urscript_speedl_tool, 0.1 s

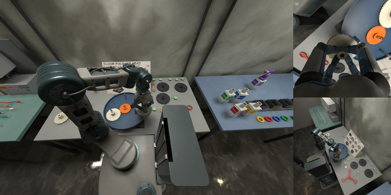R -20 562 358, 0 100 0, -23 0 97, 23, tips 0 -21 156, 21 0 157, 0 21 157, -21 0 157. Base. Head -90 52. Camera 744, 0 79 62, 100 0 0

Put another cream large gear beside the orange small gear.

speedl(in_tool([0.148, 0.081, -0.017, 0.00, 0.00, 0.00]), a=5)
rq_move(242)
set_thumb([0.000, 0.000, 0.000])
set_index([0.000, 0.000, 0.000])
set_middle([0.000, 0.000, 0.000])
set_ring([0.000, 0.000, 0.000])
set_base([0.000, 0.000, 0.00])
set_head([0.00, 0.00])
